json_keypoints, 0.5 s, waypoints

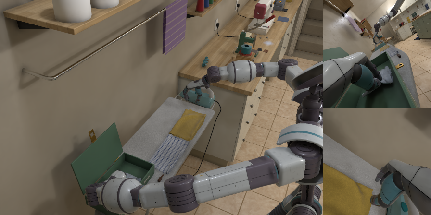R 740 -428 1009, 3 -1 -100, 100 3 3, 50, tips 21 23 154, 30 93 155, 6 93 154. L 762 366 926, 5 -42 -91, -10 90 -42, 0, tips 20 -51 153, 33 -63 155, 5 -63 155. Base. Camera 93 1224 2210, 38 -72 -59, -88 -48 2
{"right": {"points": [735.9, -427.4, 1129.0, 704.7, -429.2, 1008.0, 774.7, -427.1, 1010.2], "thumb": [21.3, 22.5, 153.6], "index": [29.7, 92.9, 154.9], "middle": [6.0, 93.0, 154.4]}, "left": {"points": [756.5, 416.6, 1034.7, 761.4, 375.4, 921.7, 763.4, 357.4, 930.1], "thumb": [19.9, -50.5, 153.1], "index": [32.6, -63.2, 155.1], "middle": [5.2, -62.6, 155.5]}, "base": [0.0, 0.0, 0.000]}

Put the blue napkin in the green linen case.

{"right": {"points": [735.9, -427.6, 1129.0, 704.6, -429.4, 1007.9, 774.8, -427.2, 1010.2], "thumb": [21.4, 22.2, 153.6], "index": [29.6, 92.9, 154.9], "middle": [6.0, 93.1, 154.3]}, "left": {"points": [756.6, 427.1, 1025.0, 761.4, 386.3, 911.8, 763.4, 368.2, 920.1], "thumb": [21.8, -45.5, 152.1], "index": [30.5, -72.8, 155.1], "middle": [6.3, -72.2, 155.0]}, "base": [-0.2, 0.0, 0.000]}
